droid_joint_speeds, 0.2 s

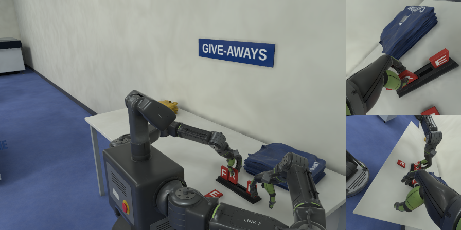R joints 89 65 -78 110 117 -71 -41, 407 -199 168, 2 1 -100, 9 100 1, 66, tips 15 6 124, 24 87 125, 6 87 125, -10 40 66, -22 39 60. L joints 89 32 -93 99 53 -75 74, 558 96 83, 0 2 -100, -100 -2 0, 6, tips 15 -36 124, 24 -57 125, 6 -57 125, -10 -43 56, -22 -42 51. Torso joints 348. Base. Camera -341 -766 828, 51 79 -34, 83 -55 -3

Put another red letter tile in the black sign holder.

[0.00, 0.00, 0.00, 0.00, 0.00, 0.00, 0.00, 0.31, 0.000, 0.000, 0.000, 0.000, 0.000, 0.000, 0.000, 0.000, 0.000, 0.000, 0.000, 0.000, 0.000, 0.000, 0.000, -0.02, 0.00, -0.01, -0.01, -0.02, 0.02, 0.01, 1.00, 0.000, 0.000, 0.000, 0.000, 0.000, 0.000, 0.000, 0.000, 0.000, 0.000, 0.000, 0.000, 0.000, 0.000, 0.000, 0.000, 0.000, 0.000, 0.00]
